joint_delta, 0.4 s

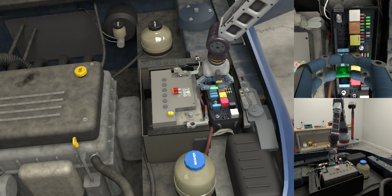R joints 35 38 109 -19 27 162, 727 -350 10, 1 -18 -98, -100 1 -1, 0, tips 18 -9 130, 18 4 130, -18 21 130, -18 -21 130. Torso joints 388. Camera 923 535 889, 5 -70 -72, -99 4 -11

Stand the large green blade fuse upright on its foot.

R504508499495493505500t500502499i500498499m500497499r500503499
